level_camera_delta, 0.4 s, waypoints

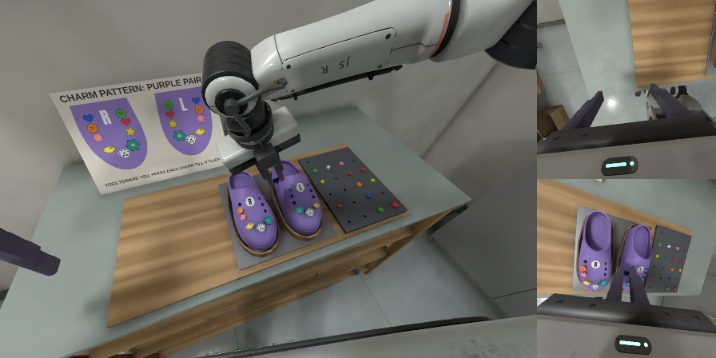R 15 340 299, 22 94 27, 89 -31 33, 14. L -390 313 77, 0 100 0, 94 0 34, 110. Base. Head -7 49. Camera 1335, 0 76 65, 100 0 0

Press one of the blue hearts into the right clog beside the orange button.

R420515470510497492498 L501500499500500499500 B500500500 E500500
